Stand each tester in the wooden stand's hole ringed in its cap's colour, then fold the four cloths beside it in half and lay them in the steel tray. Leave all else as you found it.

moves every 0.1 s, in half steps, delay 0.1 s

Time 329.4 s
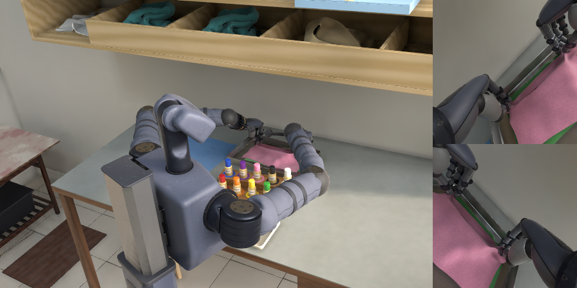C531 R557769669511597520531478593000t515536623i521548625m503545624r487547621l472549609e552725556 L519769696516597516427523435000t514462622i521450625m505450622r487453621l473451609e412715666

R507516510507510499500 L507516510504494495500t505468484
R504510506504508500500 L504510506502496496500
R501504503
hold
hold
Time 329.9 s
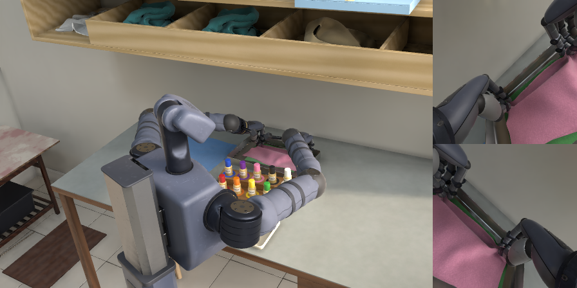C531 R558772671513596523538473589000t515536623i521548625m503545624r487547621l472549609e550728557 L520772698519596520431527433000t514462622i521450626m505450623r487453621l473451609e414718666

hold
Rt504532484m502492495 Lt505469484i497523488
Rt503523490i499489494m501499497r500505501l499505501 Lt504479491i498514494m500500499r500495501l499495501
Rt500506499i500507501m500512501r500514501l499513501 Lt502496499i499498499m499492502r500492500l499488501
Rt499494502i499510500m500514501r500516500l500518501 Lt501508502i500487500m499487503r500482502l499486501
Rt499491502i499515500m501517501r500512500l501513500 Lt502511502i501485500m499487502r500486500l500488500
Rt499489502i499514499r500506500l502505499 Lt501512502i501487499m500493501r501492499l501494499
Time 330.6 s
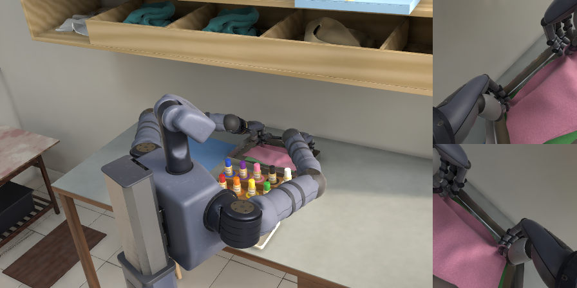C531 R558772671513596523537473589001t515538623i521554625m503554625r487558622l471560610e550728557 L520772698519596520431527433002t514461622i520445626m504443624r487444622l471441610e414718666

Rt500495500i500508500m500505500r500503500l501502499 Lt500505501i500496500r500498499l501496499
Rt500499500i500502500l500501499 Lt500501500
Ri500499501 Lt500499500r500499500
Li500501500
Ri500499500
hold
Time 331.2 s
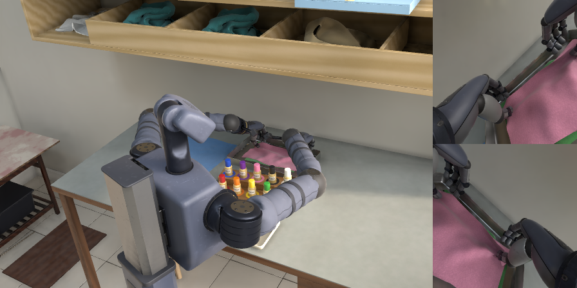C531 R558772671513596523537473589020t515529624i521565625m504564625r487565622l472567609e550728557 L520772698519596520431527433021t515471624i521435626m504436625r488435621l472433609e414718666

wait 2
R501496498 L500496500
R501490498 L498490499
R501480498 L498480499
R500472496 L496470498
R497460492497500501500 L495460496499498502500
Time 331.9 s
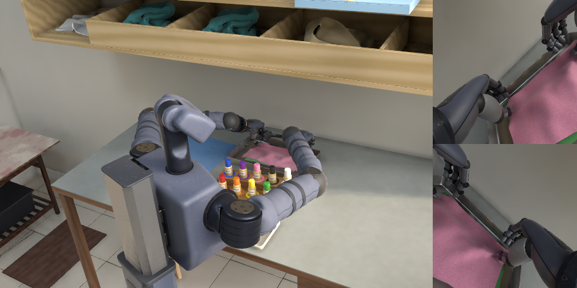C531 R558769671513596524537473589020t515529624i521564625m504564625r487565622l472567609e551727557 L520769698519596519431527433021t515471624i521435626m504436625r488435621l472433609e414718666

R495452491 L494452493
R490444487497500503500 L490446487497500503500
R487444481494500504500 L484442482494500504500e487472501
R483444475490502507500e508478497 L481444474490500507500e487468499
R478448471489502510500e510466491 L479448469488500508500
